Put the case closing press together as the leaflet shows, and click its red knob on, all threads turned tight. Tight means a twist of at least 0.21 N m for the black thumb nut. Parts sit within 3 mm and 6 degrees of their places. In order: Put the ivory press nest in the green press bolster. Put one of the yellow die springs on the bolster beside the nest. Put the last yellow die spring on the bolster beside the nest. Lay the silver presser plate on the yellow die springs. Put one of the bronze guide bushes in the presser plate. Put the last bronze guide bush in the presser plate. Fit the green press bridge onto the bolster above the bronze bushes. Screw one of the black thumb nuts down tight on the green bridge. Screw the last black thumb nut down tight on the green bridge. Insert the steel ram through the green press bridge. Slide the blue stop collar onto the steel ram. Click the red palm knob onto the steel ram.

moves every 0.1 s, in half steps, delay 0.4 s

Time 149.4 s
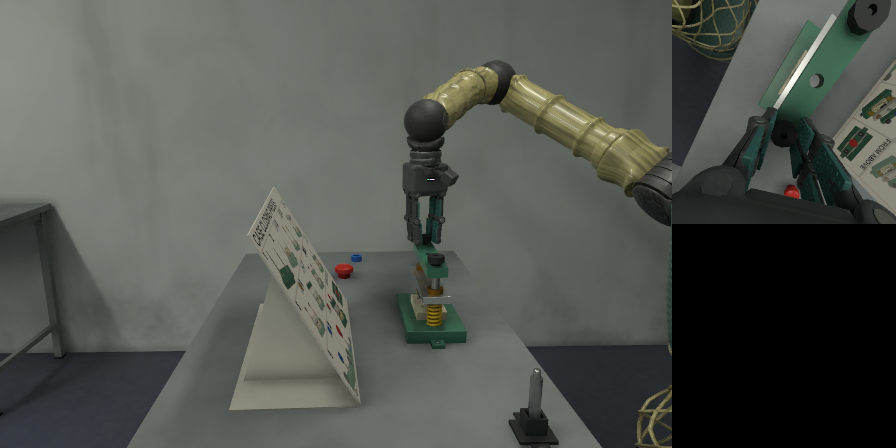C514 R547573519500600500401500483029e610494619

R502500498500606500500
R502500498500606500500
R502500498500606500500e511462476
R503500496500606500500
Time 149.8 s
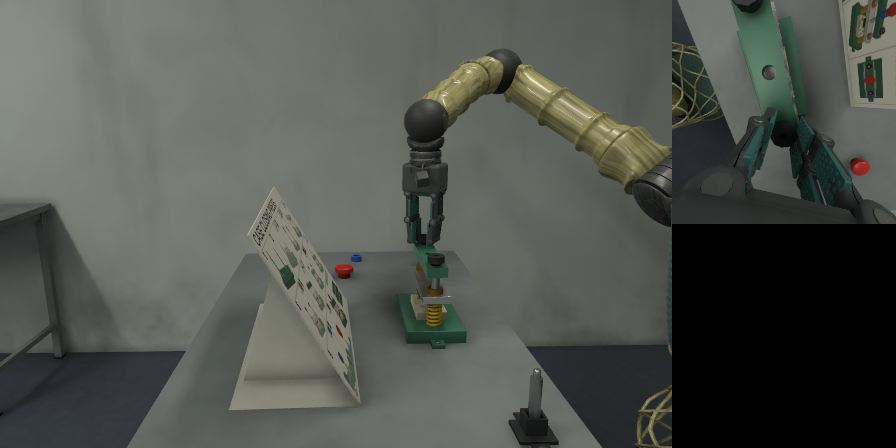C514 R547573519500600500419500559029e612487616

R503500496500606500500
R503500496500606500500
R503500496500606500500
R503500496500606500500
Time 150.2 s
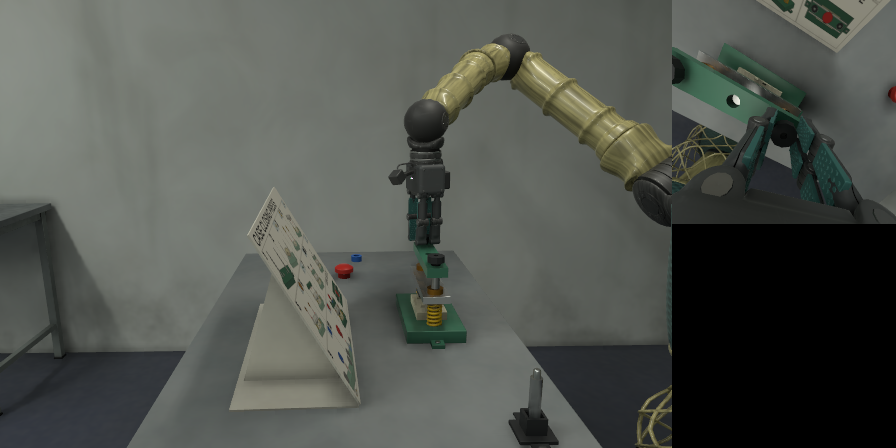C514 R547573519500600500487500599029e615479611

R501500496500606500500
R501500496500604500500
R501500496500606500500
R501500496500606500500
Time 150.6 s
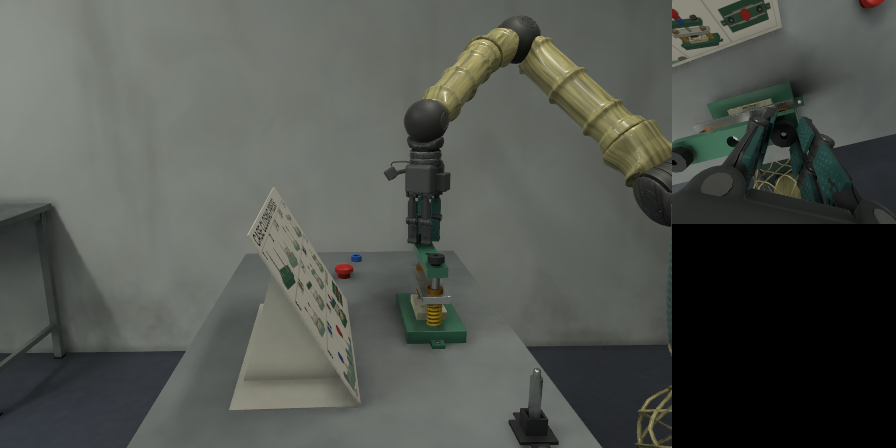C514 R547573519500600500569500572029e619465600

R501500496502606500500
R501500496502606500500
R501500496500598500500
R501500496500564500500
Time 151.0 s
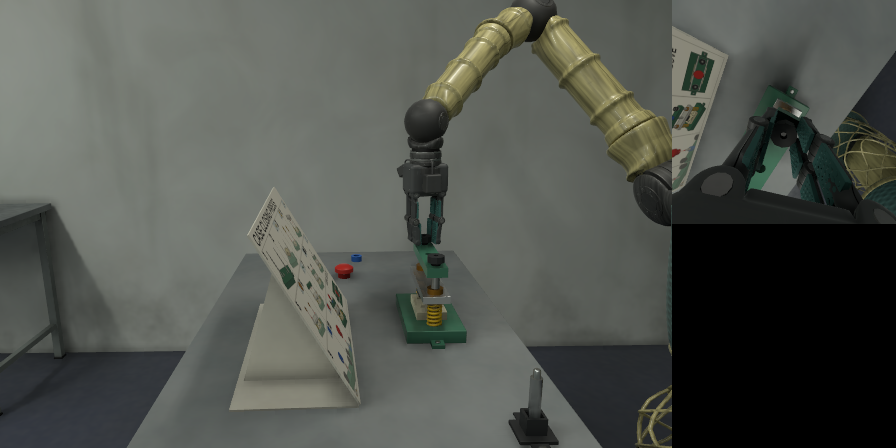C514 R547573519500600500600500500029e624453587

R501500496502528500513
hold
hold
hold
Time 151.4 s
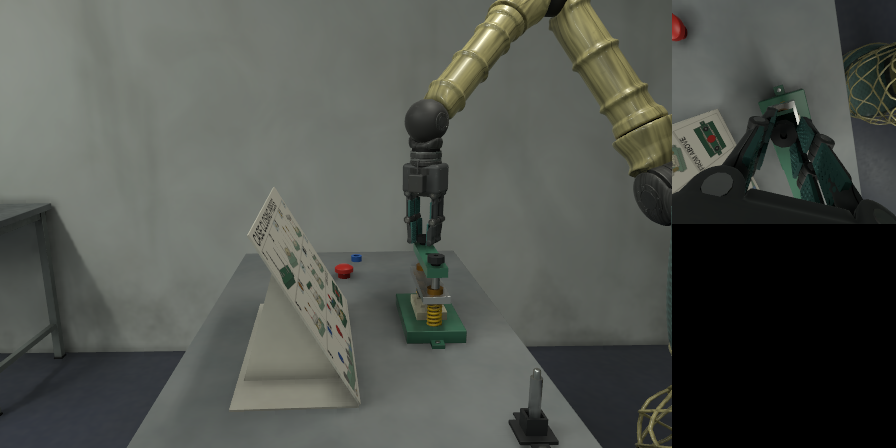C514 R547573519499600500578500437029e627445573

hold
hold
hold
R500500500500454500500
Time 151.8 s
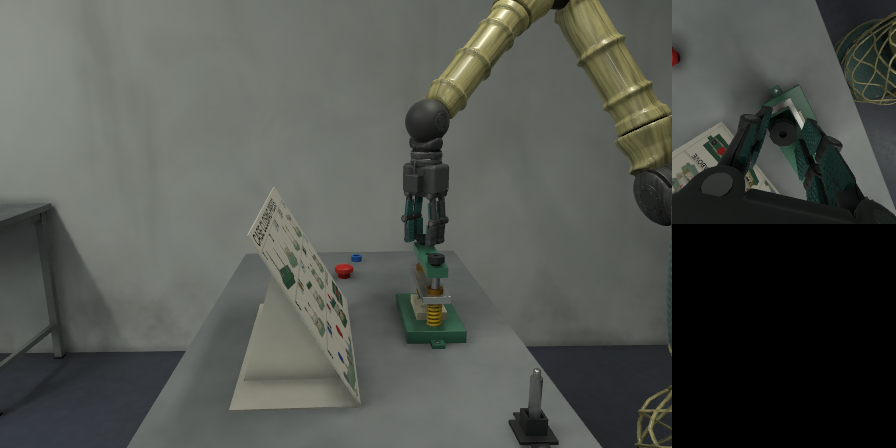C514 R547573518499600500569501428042e628443569

R500500500500410500500
R500500502498394498500
R500500500500392498500
R500500498500392500500
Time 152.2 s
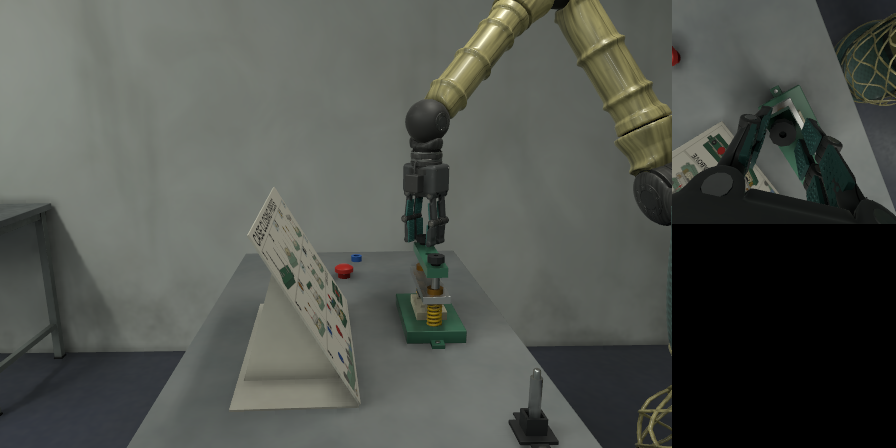C514 R547573518499600501579501438042e627444572

R500500498500392500500
R500500500500392500500
R500502500500392500500
R500500500500392500500
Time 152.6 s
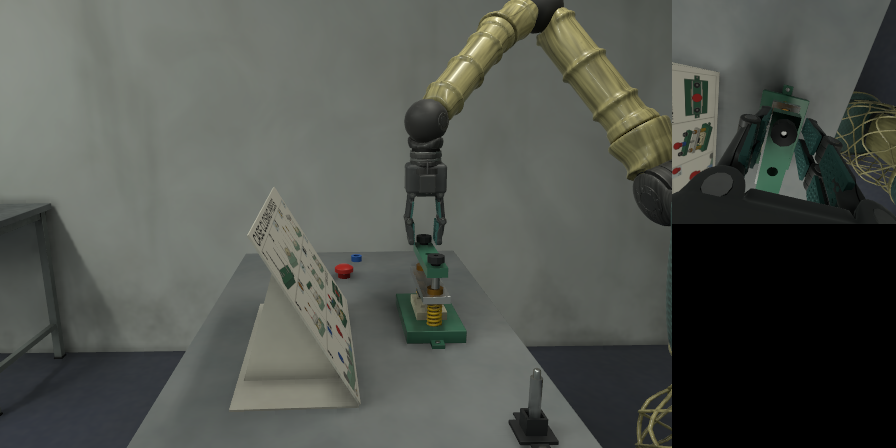C514 R547573518500600500600500504042e623453587

R500500500500392500500
R500500500500392500500
R500500498500392500500
R502500498500394498500
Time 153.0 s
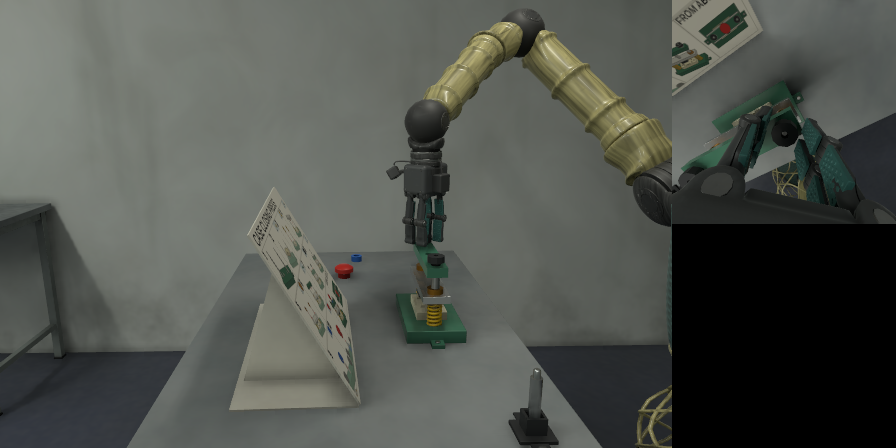C514 R547573518499600500565500576042e619466601

R502500498500394498500
R500500500500392500500
R500500500500392500500
R500502500500392500500
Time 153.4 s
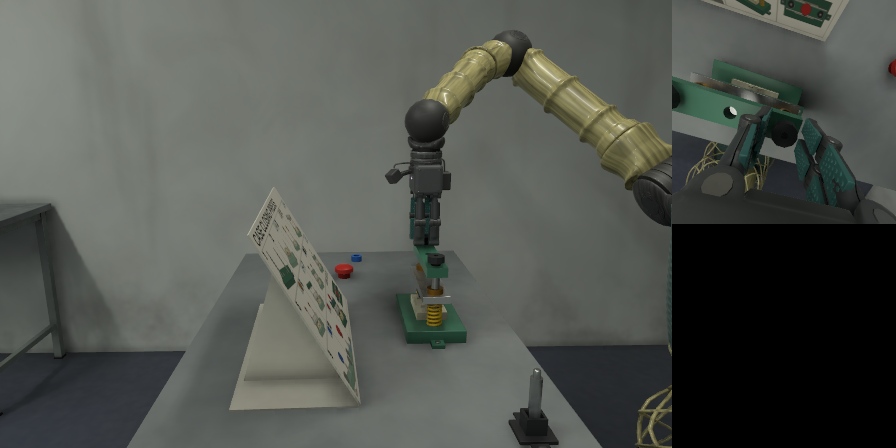C514 R547573518500600500479500598042e614480611

R500500498500392500500
R500500498500394500500
R500500500500396498500
R500500498500398498500
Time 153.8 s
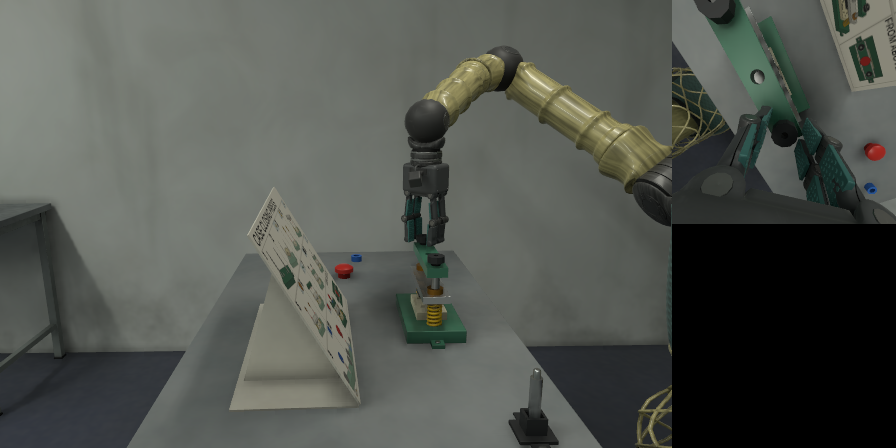C514 R547573519499600500414499551042e611489616

R500500498500398500500
R500500500500396500500e491534513
R502500500500398500500
R500500498500398500500
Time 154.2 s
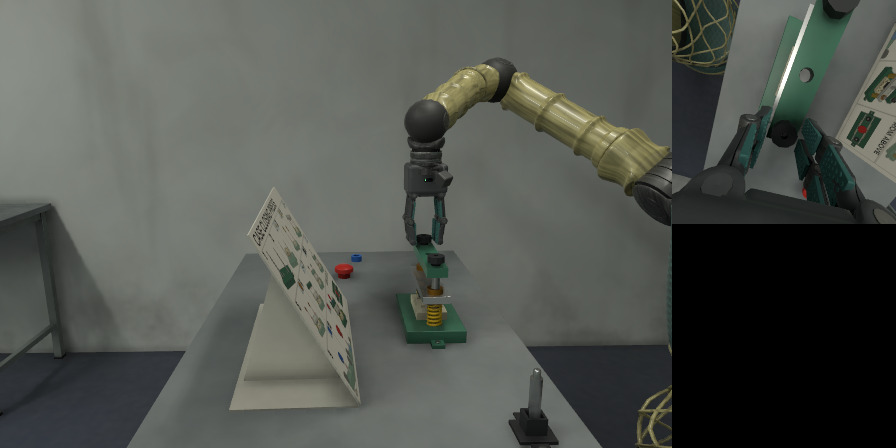C514 R547573518500600500403500475042e609495619

R500498498500398500500
R500500498500398500500
R500500500500396500500
R500500500500418500500
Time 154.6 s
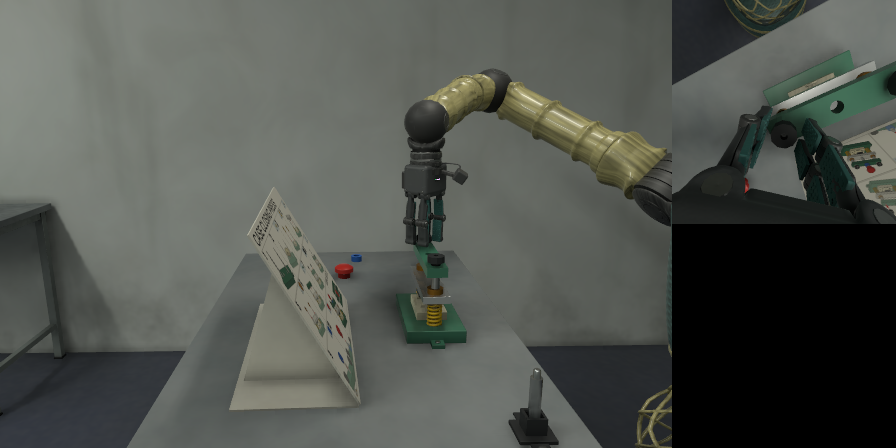C514 R547573519499600500441500420042e608500621

R500500500500458500500
R500500498500486500500
hold
hold
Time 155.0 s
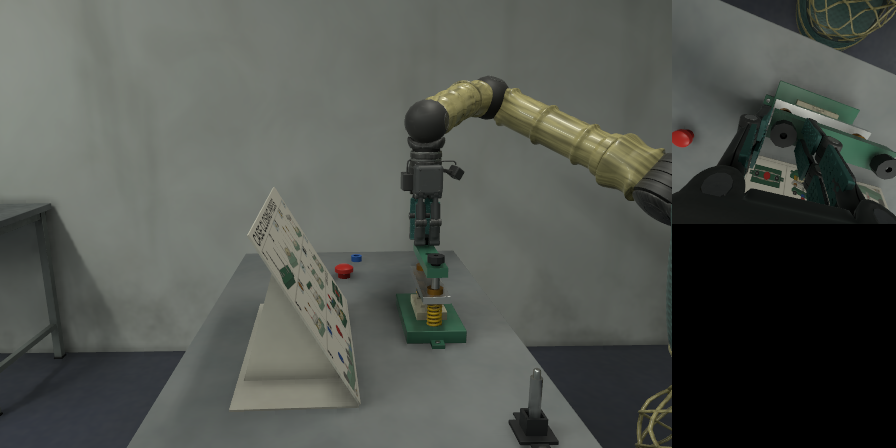C514 R547573519499600500513500401042e607505623

R500498500500500500469
hold
hold
R500500498
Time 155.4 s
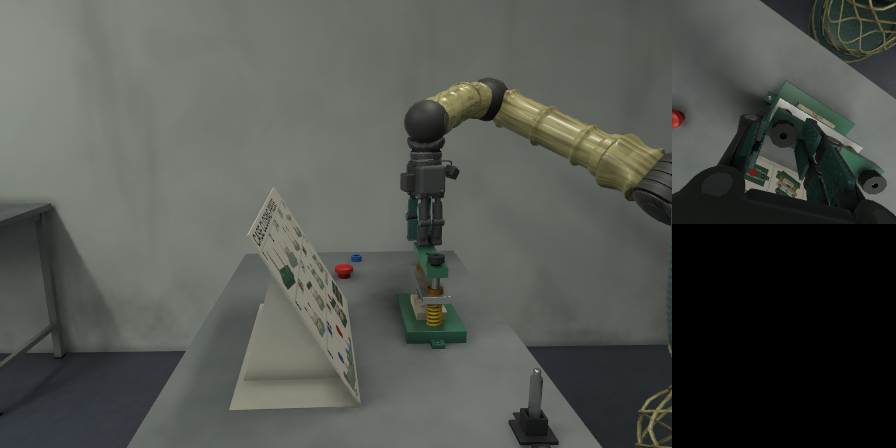C514 R547573518499600500524500403042e606506623

hold
hold
R500500498500542500500
R500500498500586500500
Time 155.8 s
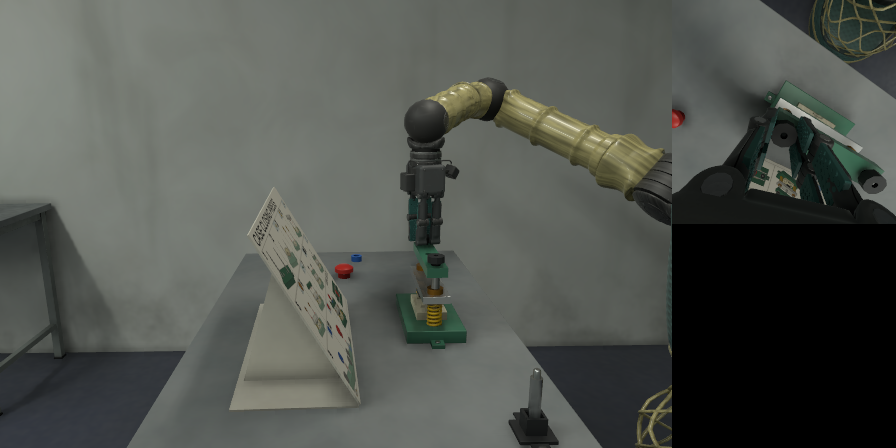C514 R547573519499600500524500403027e606506623

R500500498500602500500
R500500498500602500500
R500500498500602500500e505482495
R500500498500602500500
R500500498500602500500
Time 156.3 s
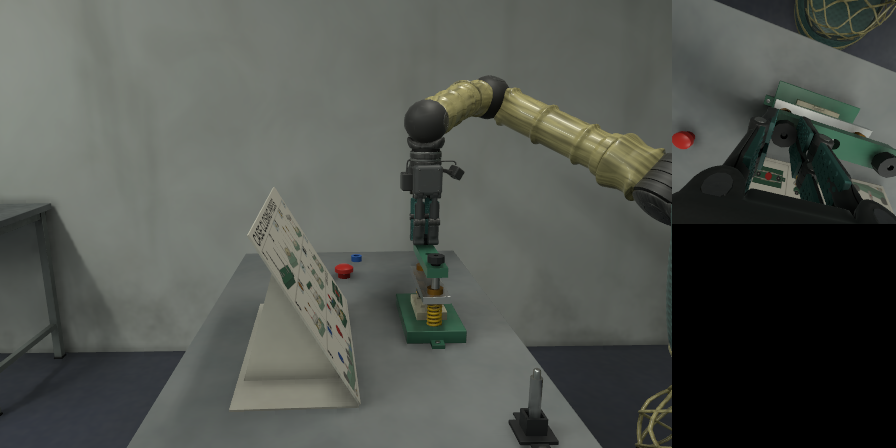C514 R547573519499600500483500401027e607503622

R500500498500602500500
R500500498500602500500
R500500498500606500500
R500500498500608500500
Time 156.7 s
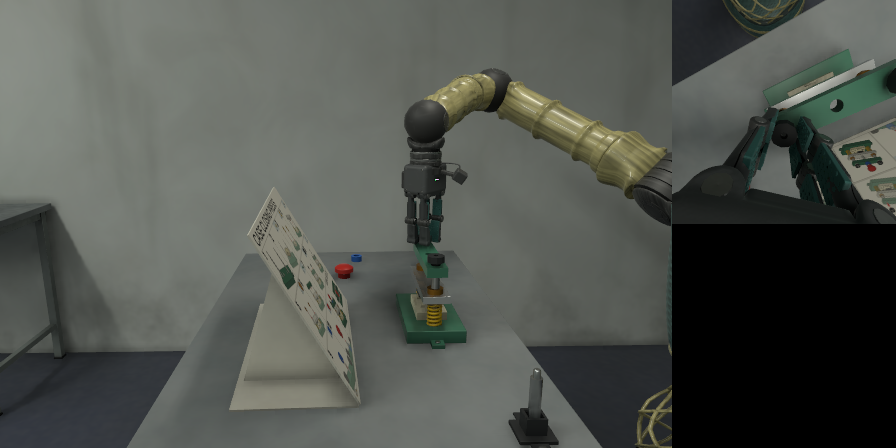C514 R547573519499600500419499441027e609498620

R500500498500606500500
R500500498500606500500
R500500498500606500500
R500500498500608500500e510468482
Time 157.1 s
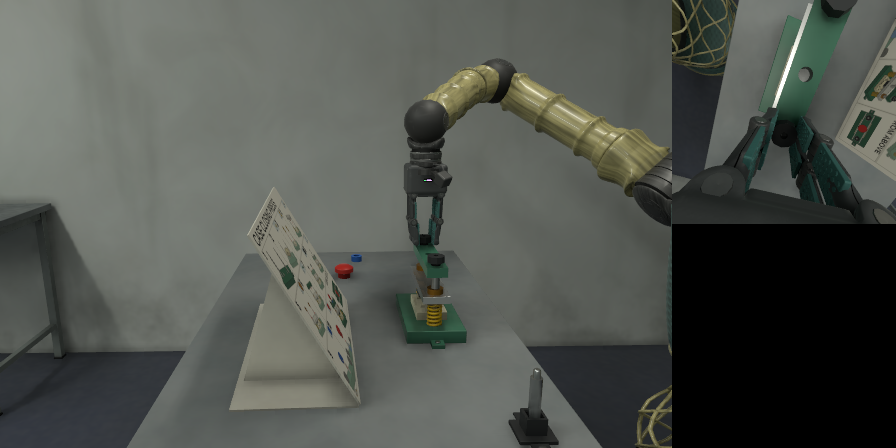C514 R547573519499600500400499505027e610493619

R500500498500608500500
R500500498500606500500
R500500498500606500500
R500500498500606500500
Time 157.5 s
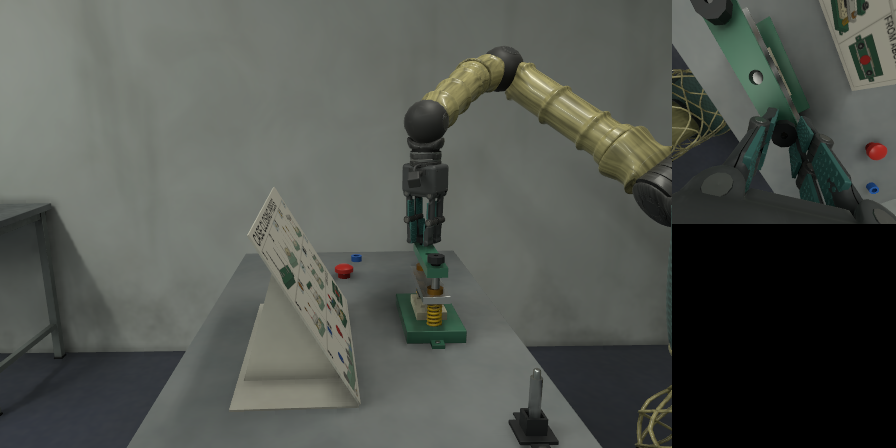C514 R547573519500600500435500576027e612486615

R500500498500608500500
R500500498500580500500
R500500498500536500500
hold
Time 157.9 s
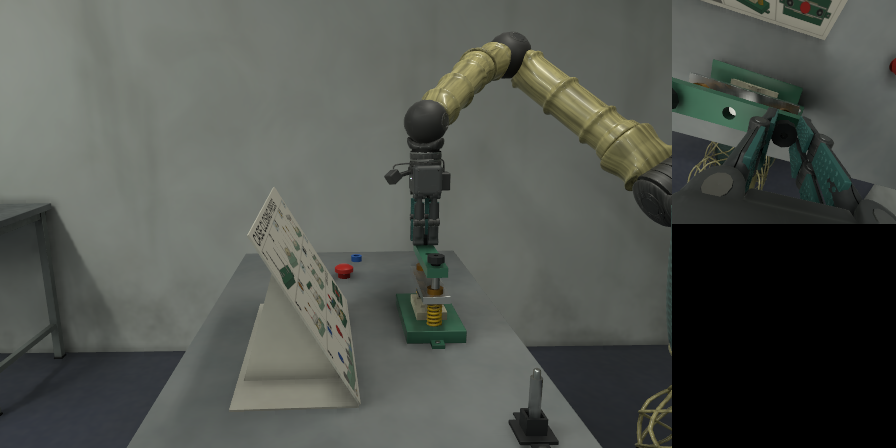C514 R547574519500600500510500600027e615477610

hold
R500500498500504500519
hold
hold
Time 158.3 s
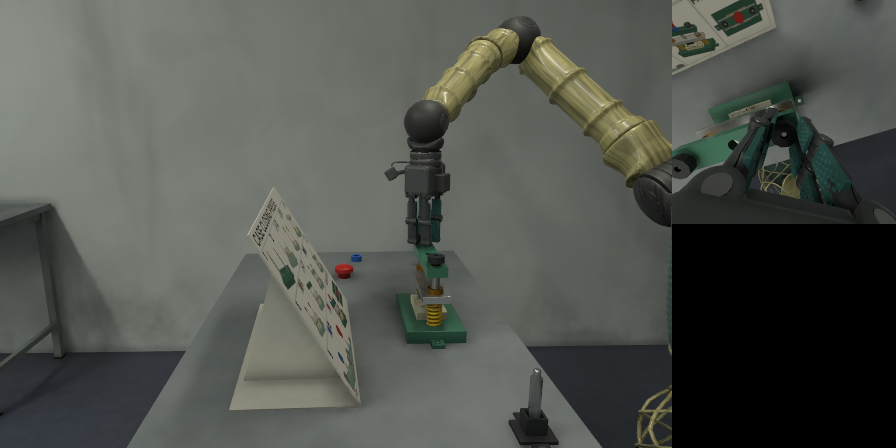C514 R547574519500600500560500580027e618470604

hold
R500492498
R500472498
R501444496500498500500
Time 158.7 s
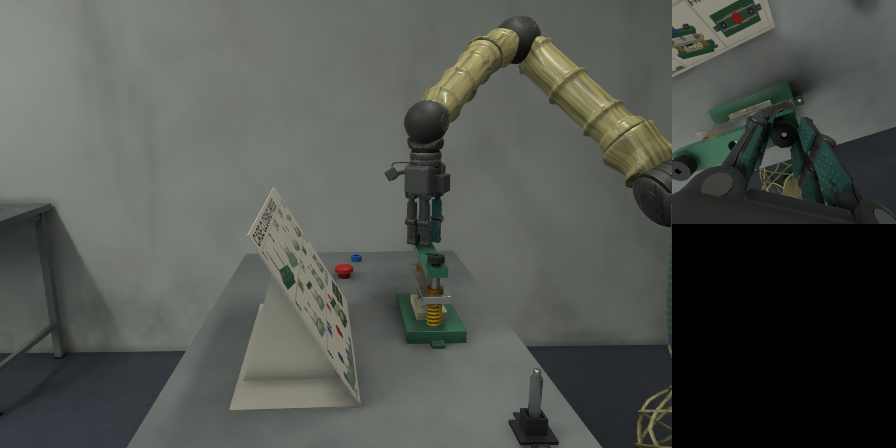C514 R547574519500600500561500579041e618470604

R502416490499492504500
R504402480499486506500
R507402465496478509500
R507410446493472515500e509508514
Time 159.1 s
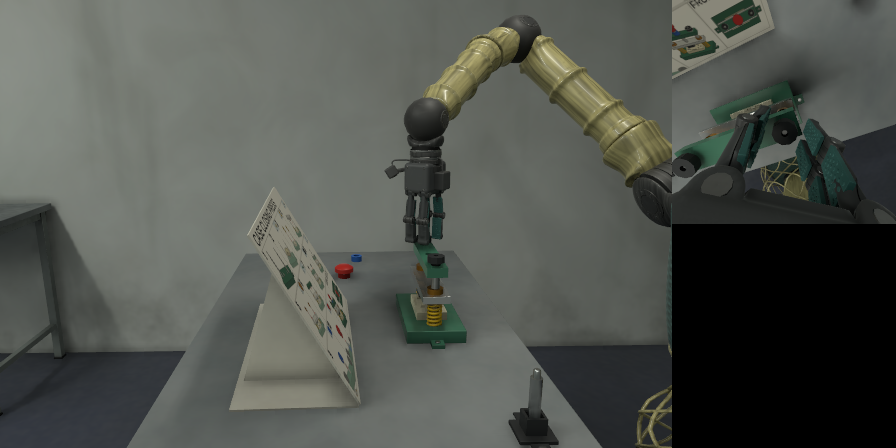C514 R547571518500600500562500579046e619469604

R510428431494470519500e491516513
R510448420494468519500
R513470405494468519500
R517486395496468522500
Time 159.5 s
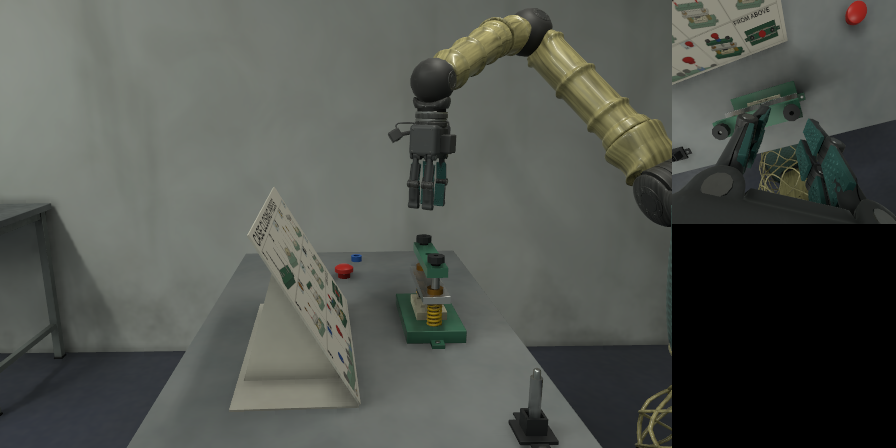C514 R548549513494600497550506586046e625466606

R517500395498468520500
R517512395498468518500
R515524393501468516500
R517532393504466513500
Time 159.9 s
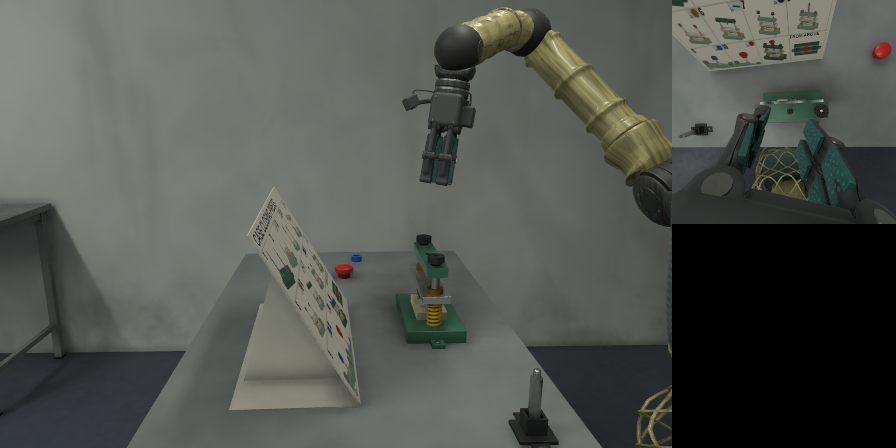C514 R550539497482598491530514594046e623465603

R519538396506466509500
R516542397509468506500
R516546397510468500500
R518550400513466496500
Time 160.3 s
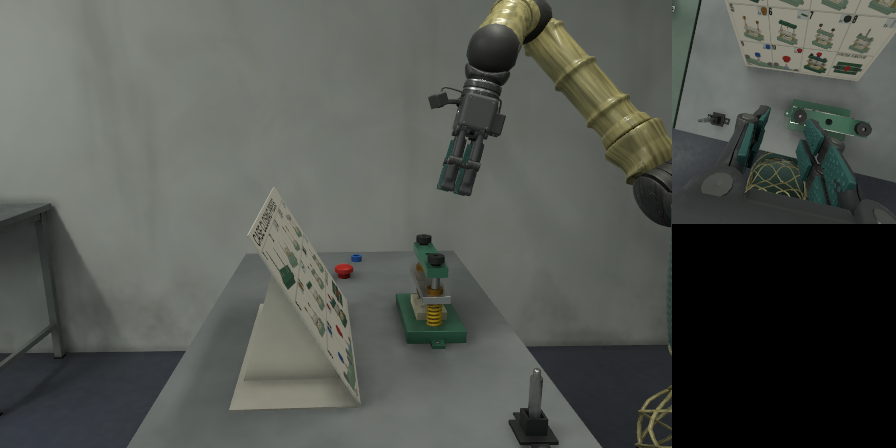C514 R554542471470594486501515599046e615457584

R517554403513466494500
R516556407514468491500
R516556411513468486500
R515556415513468486500
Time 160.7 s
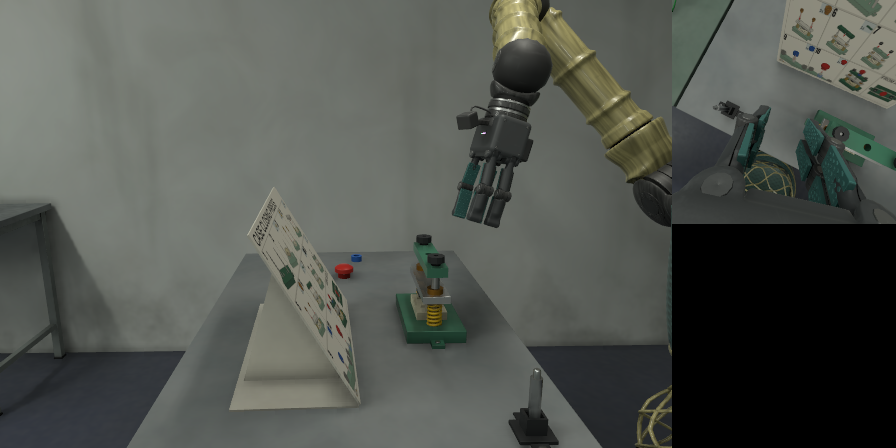C514 R558551449472595486477507597046e604456563

R514558417513470484500
R516558420511470484500
R515562424511470484500
R513558433509472485500
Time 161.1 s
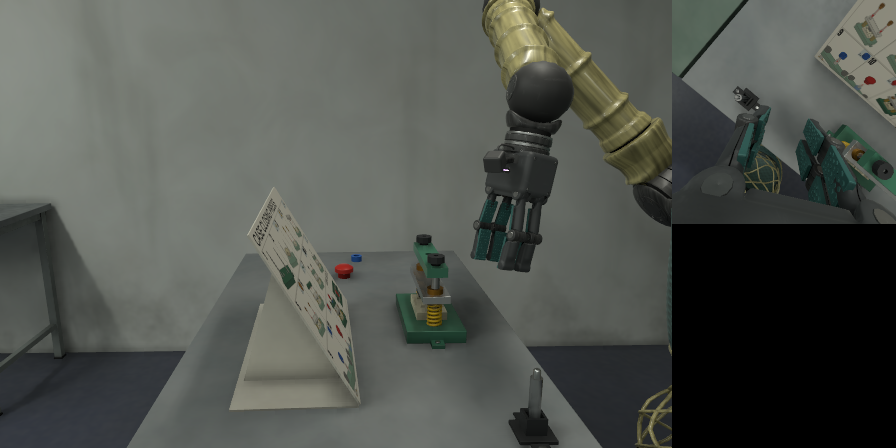C514 R561561432481598491457500590046e593460547

R510550449504478489500
R506536469501484494500
R502518488500492498500
hold
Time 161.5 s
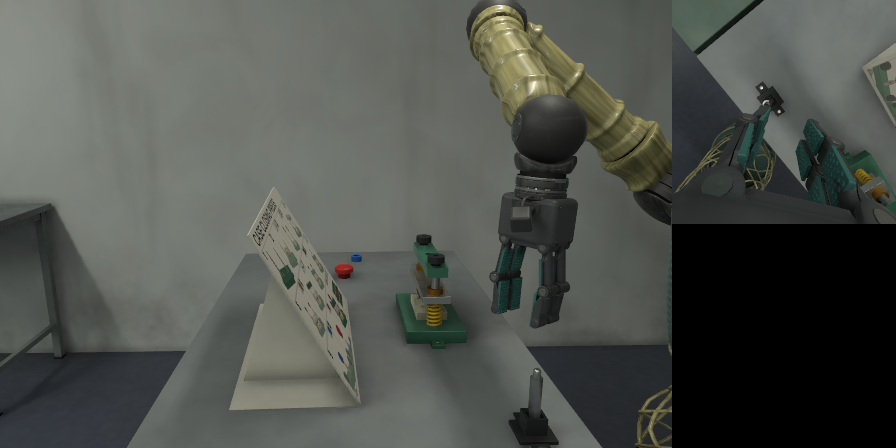C514 R564576412495600499435498576046e578475522

hold
hold
R500500500
R500500500
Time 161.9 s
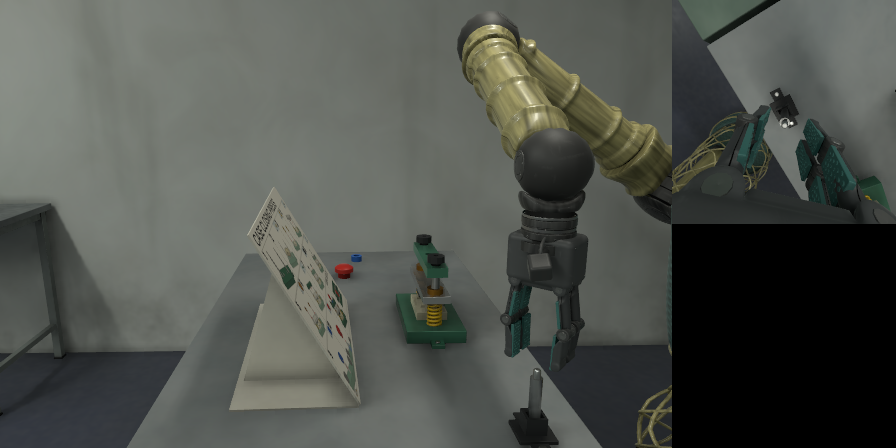C514 R566582406500600501428500569046e575480517

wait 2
R500516502
R500534502
R500546502
R502546500
R502534500
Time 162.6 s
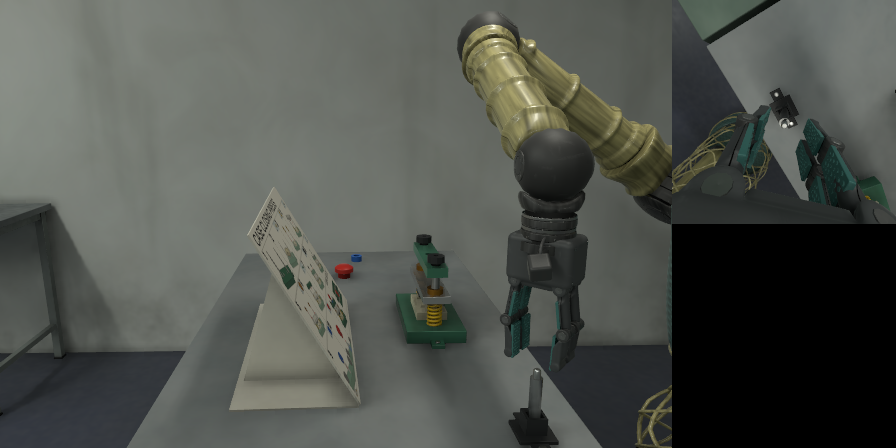C514 R565584407500600500428500569046e575480517

R500522500500500502484
R500512502
R500506500
hold
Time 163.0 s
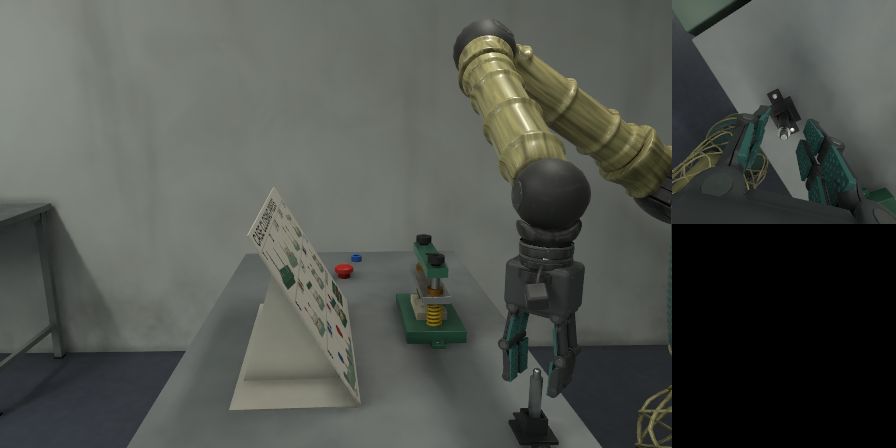C514 R565592407500600500428500569046e573483516

hold
R500500500500500500460
hold
hold
